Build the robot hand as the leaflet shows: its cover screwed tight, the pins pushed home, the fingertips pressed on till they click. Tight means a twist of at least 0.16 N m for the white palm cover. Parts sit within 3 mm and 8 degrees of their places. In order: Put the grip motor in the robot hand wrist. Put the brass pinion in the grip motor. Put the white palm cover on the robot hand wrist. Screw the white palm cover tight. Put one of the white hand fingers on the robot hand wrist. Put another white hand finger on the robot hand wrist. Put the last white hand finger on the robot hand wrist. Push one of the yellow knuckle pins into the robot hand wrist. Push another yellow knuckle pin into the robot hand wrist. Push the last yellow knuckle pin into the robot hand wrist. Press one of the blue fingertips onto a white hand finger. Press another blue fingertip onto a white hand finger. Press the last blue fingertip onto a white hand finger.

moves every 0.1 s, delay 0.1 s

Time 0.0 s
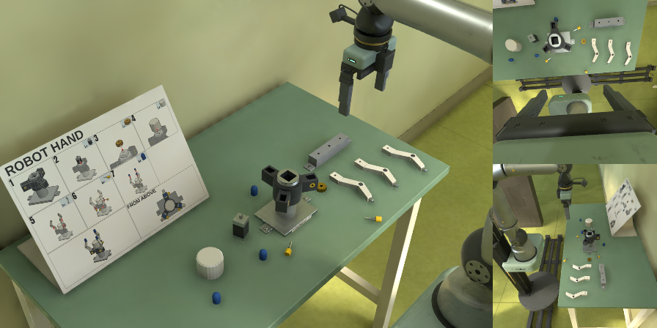C541 R558679506500600500569500572110e621631442

hold
B500503500
B500512500
B500523500
B500534500
B501544499
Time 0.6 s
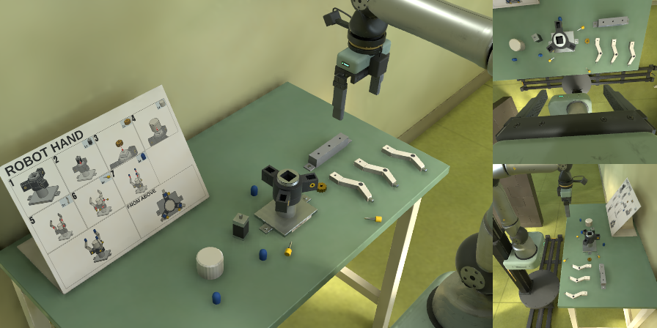C541 R552679499500600500569500572110e615631435

B501552499
B500559500
B500563500
B500565499
B500564499
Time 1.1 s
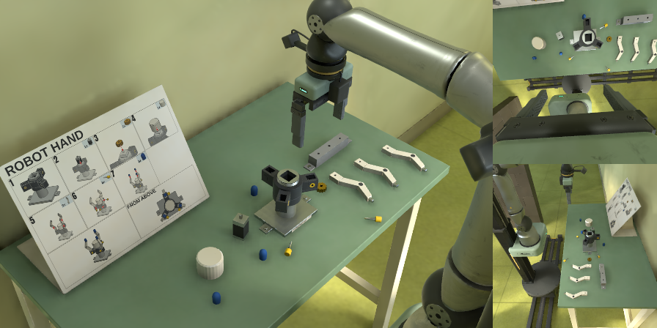C541 R529679476500600500569500572110e592631412

B501561500
B501557500
B500551499
B500543499
B500533500
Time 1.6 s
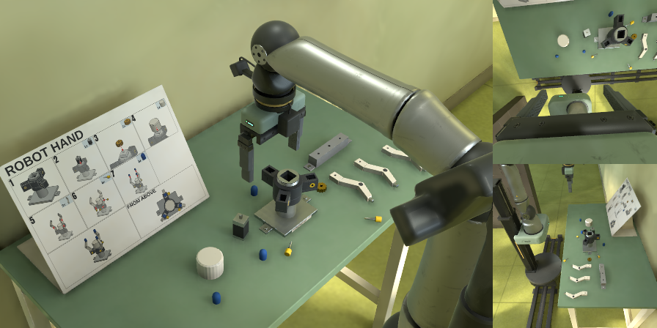C541 R508679455500600500569500572110e571631390

B500522500
B500511500
hold
hold
hold
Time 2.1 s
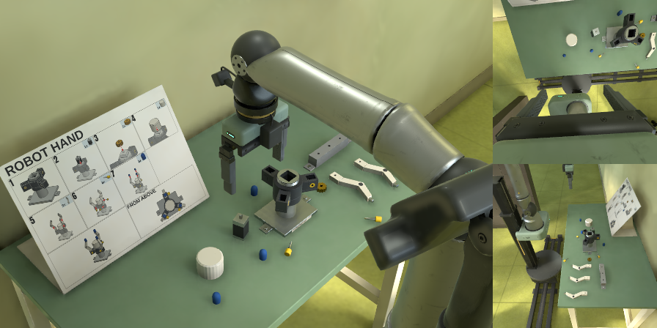C541 R504679450500600500569500572110e567631386

hold
R500500501500500500460
R499498505500499500460
R498498510500498500460
R497509521500496500482
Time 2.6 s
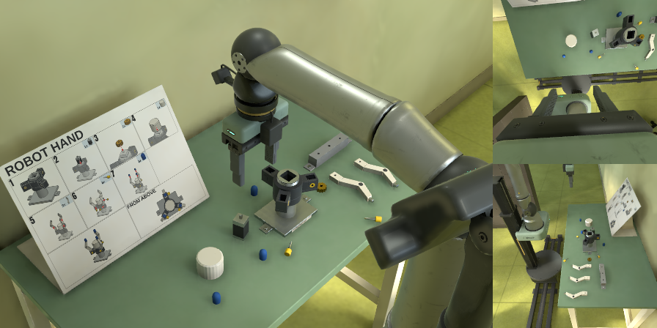C541 R504678452500600500568500573056e566630387

R496522530500494500500
R495536535500493500500
R494544535500493500500
R494548534500494500500
R495550533501494500500
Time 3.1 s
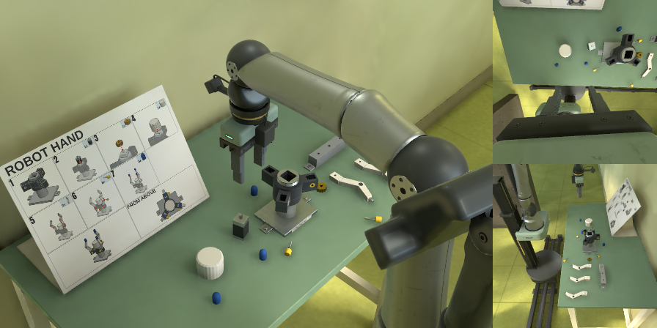C541 R501698471500600499559500581052e556631400

R495550532501494500500
R495551531500494500500
R495552531500494501500
R496552530501494501500
R496551528501494500500
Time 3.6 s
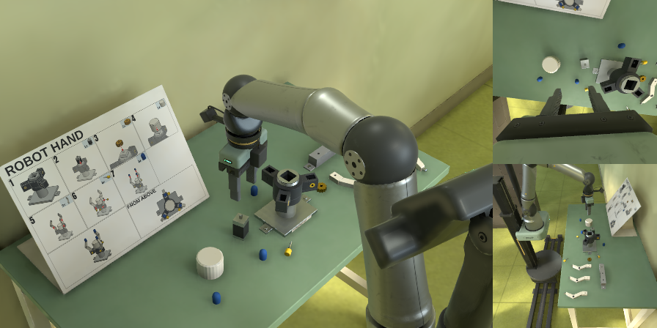C541 R499726488500600499549501587052e544637416

R495548525501495500500
R496540517501497501500
R498531508501498501500
R500517502
R500506500500500500500
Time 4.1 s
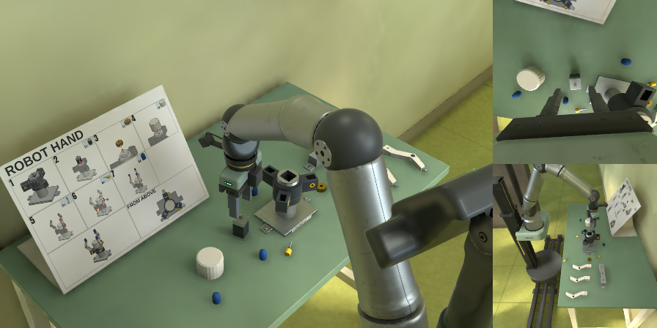C541 R497746496500600500544500590052e538643428

hold
hold
R500500500
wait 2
R500509500
R500518501
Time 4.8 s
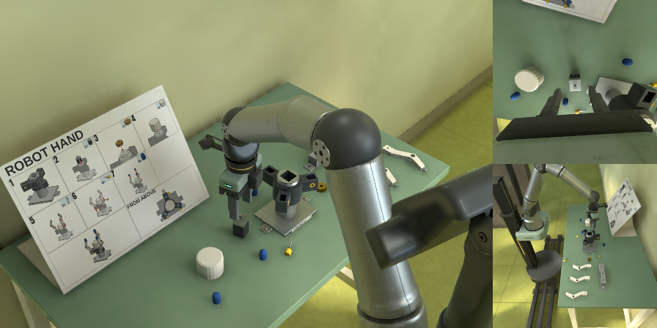C541 R497746496500600500544500590052e537643428

R500522501
R500520500500499500500
R500513499
R500506500500500500460
R500501500501500500460
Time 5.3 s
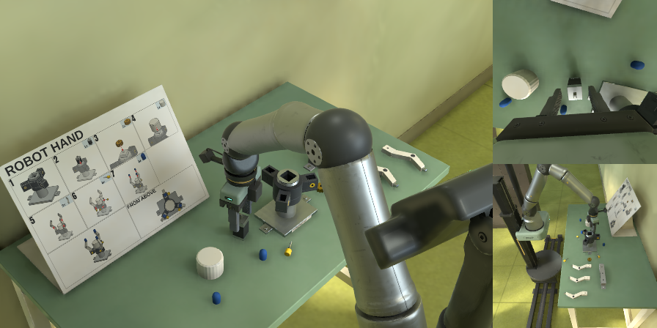C541 R497756496500600500544500590051e535646432

R500500501501500500463
R500500500500500500500
R500498500
R500488500
R502475502500501500500
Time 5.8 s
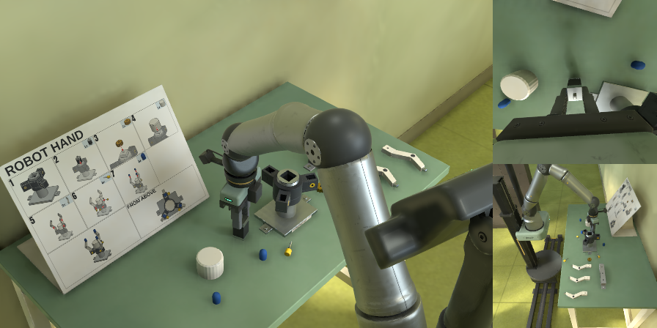C541 R497755496500600500544500590027e535645431

R511463508500504500500
R522456514500507500500
R530453520500510500500
R535455524500512500500
R537458525500512500500
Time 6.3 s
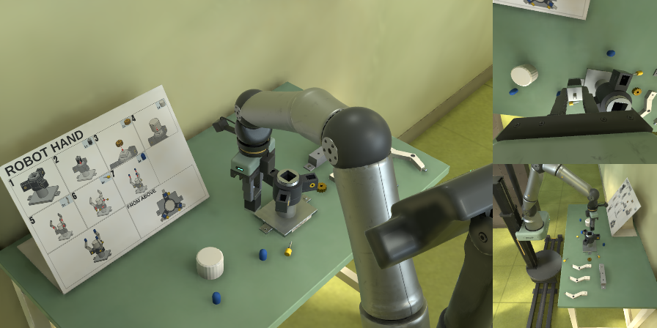C541 R508733503500600500554500584027e543640426

R535461523500512500500
R528471519500510500500
R521483514500507499500
R513501508500504499500
R506514504500502500500
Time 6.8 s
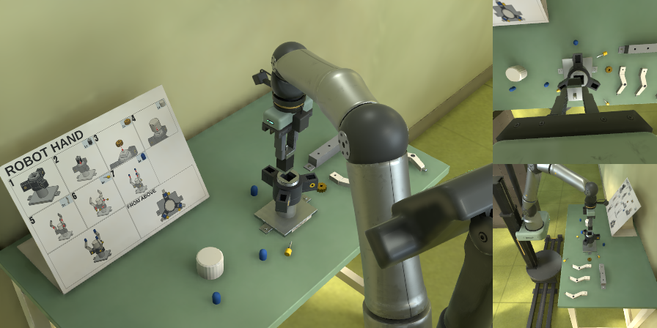C541 R523718513500600500569500573027e547640428

R502512502
R500504500
R500500500
R500500500
R500500500
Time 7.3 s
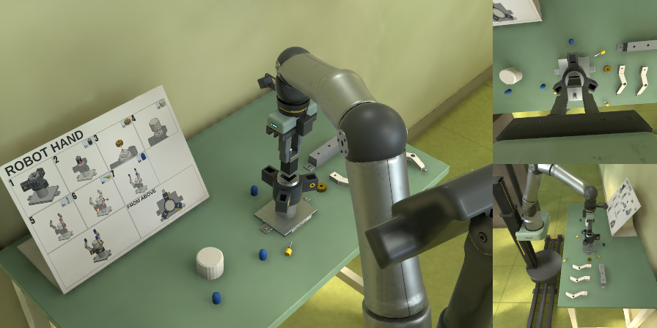C541 R524723514500600500569500572027e547641429

hold
hold
R499500500
R499502500500501500500
R500504499
R500505499
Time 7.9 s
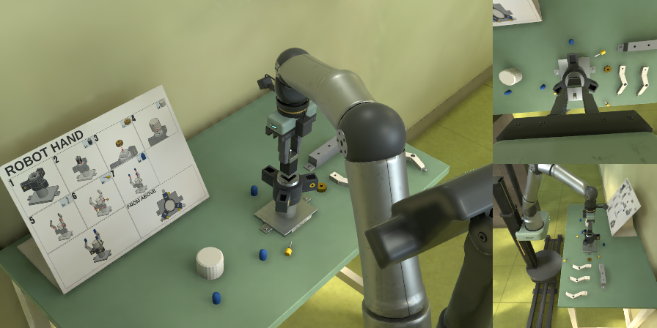C541 R524724514500600500570500571027e546641429

R500505500
R500505500
R500505500
R500505500
R500505500
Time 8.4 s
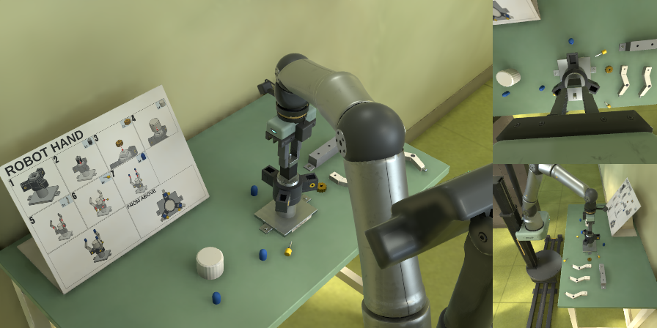C541 R524727513500600500570500571027e546641430

R500505500
R500505500
R500505500
R500505500
R500505500
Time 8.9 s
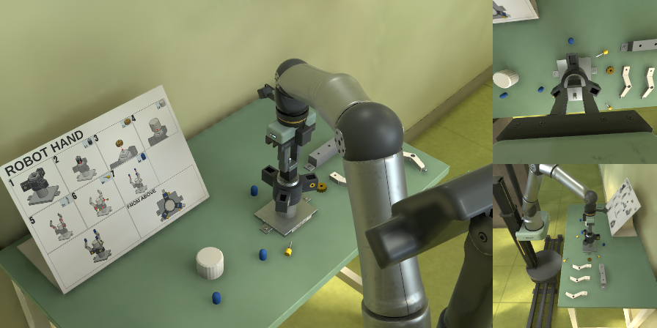C541 R524730513500600500570500571027e546642431

R500504500
R500504500
R500505500
R500505500
R500504500
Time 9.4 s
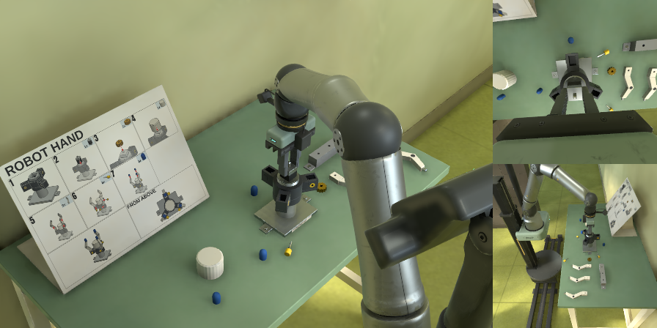C541 R524733513500600500570500571027e545642431

R500504500
R500505500
R500505500
R500505500
R500505500
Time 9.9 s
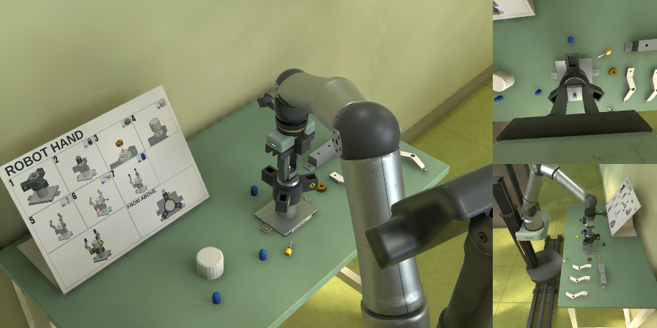C541 R524736513500600500570500571027e545643432

R500505500
R500506500
R500507500
R500500500
hold
hold
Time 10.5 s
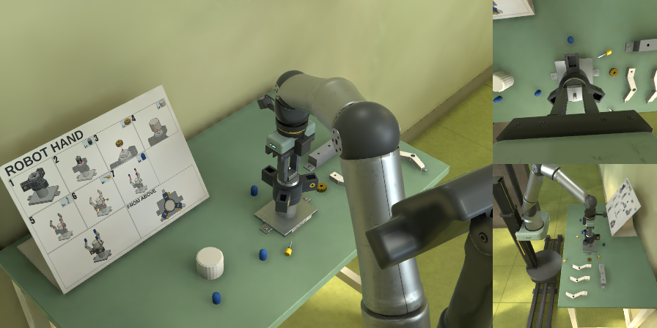C541 R524736513500600500570500571027e545643432

hold
hold
hold
R500500501500500500517
hold
hold
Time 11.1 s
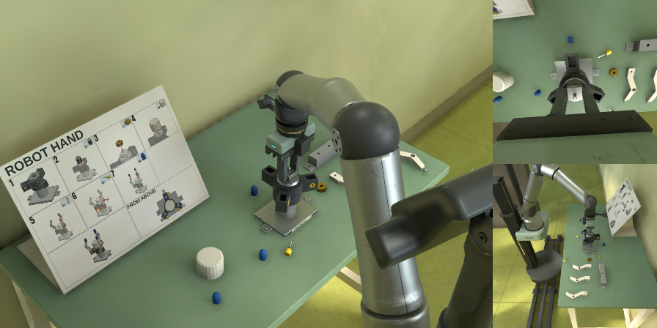C541 R524736514500600500570500571044e545643433

hold
R500495500
R501484500500499500500
R503476502500495500506
R508477507500487500500
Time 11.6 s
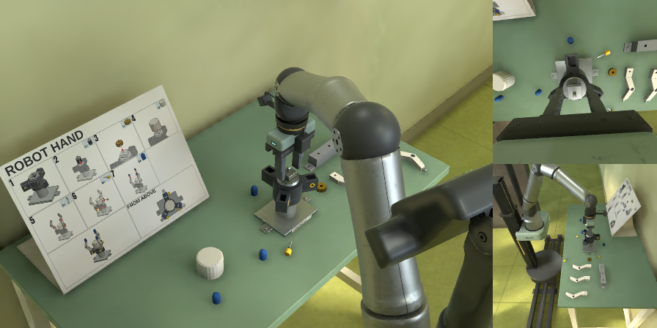C541 R524731514500600500569500573044e546642431

R515483514500478500500
R521492521499468500500
R525501525499461500500
R527509526500458500500
R527520525501458500500
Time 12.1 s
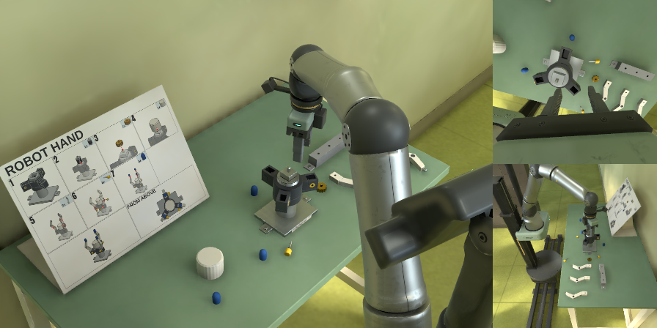C541 R535726524500600499520501598050e552646439

R524535523500461500500
R521548520500467500500
R517553517501473500500
R512550512501480500500
R506542506500489500500
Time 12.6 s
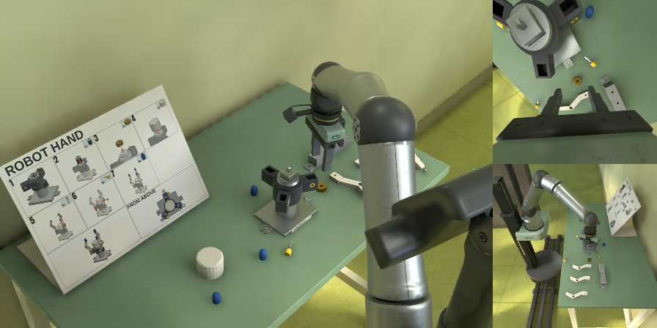C541 R546749535500600499458501591050e557656454

R503528502500496500500
R501513501
R500504500501500500500
hold
hold
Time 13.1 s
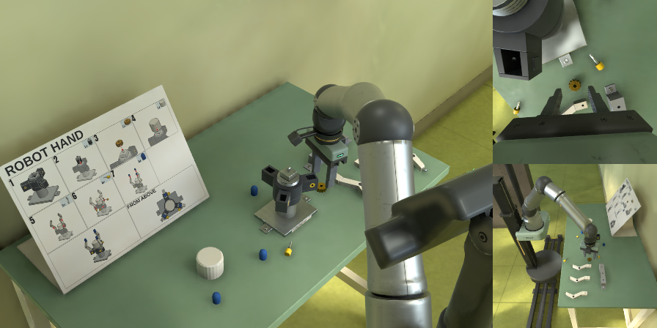C541 R548760536500600500452500588050e558659457

hold
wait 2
R499507500
R499514500
R499518500
R500517499
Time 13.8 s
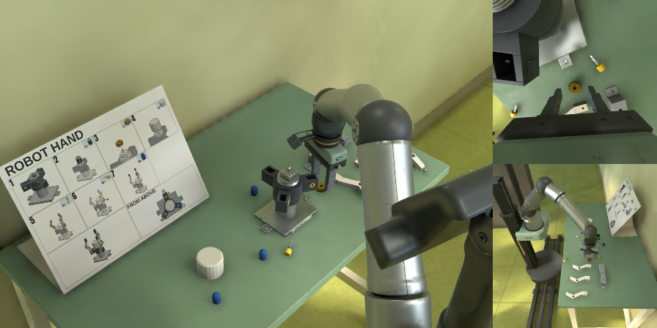C541 R547763536500600500452500588050e557660458

R500511499
R500504500500500500460
R500501501500500500460
R500501500500500500460
hold
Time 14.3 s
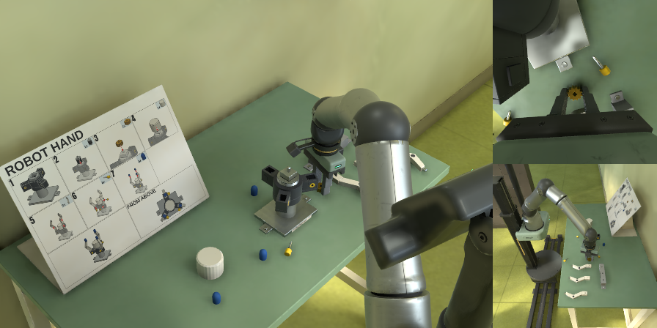C541 R547767536500600500452500588027e557662459

R500498500
R500488500
R499475500
R497458497500502500500
R493446494500504500500
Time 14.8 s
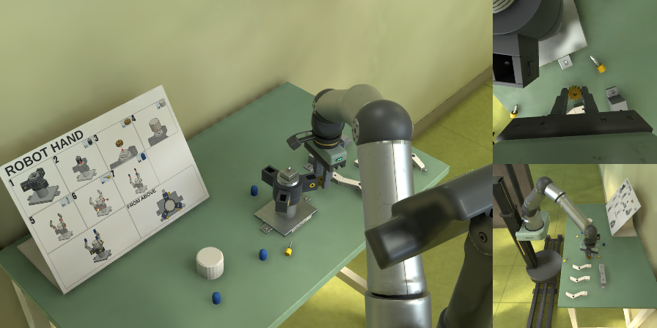C541 R547757535500600500453500588027e557657455

R490439490500506500500
R488439488500507500500
R484442484499510500500
R479448479499513500500
R471464472500517500500
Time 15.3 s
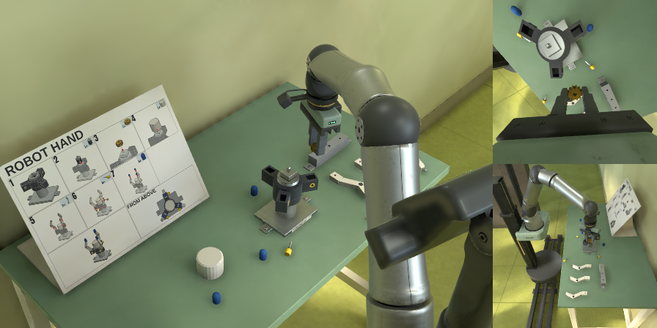C541 R538725527500600500469500595027e555646441

R466482467500521500500
R469498471499519500500
R477508478499514500500
R487516487500508501500
R494518494500503501500
